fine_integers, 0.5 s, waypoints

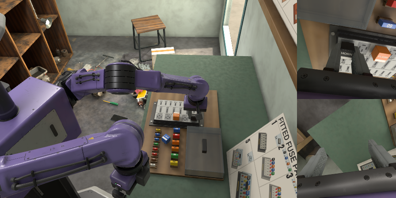R 489 2 293, 0 0 -100, 0 100 0, 94. L 480 500 76, -6 17 -98, -95 -31 0, 27. Base. Camera 701 -223 905, -39 61 -69, 88 47 -7
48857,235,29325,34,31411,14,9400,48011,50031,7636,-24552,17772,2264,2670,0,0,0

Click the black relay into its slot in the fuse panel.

48947,226,29273,34,31420,15,9400,48091,49986,6519,-24582,17795,2216,0,21,0,-4
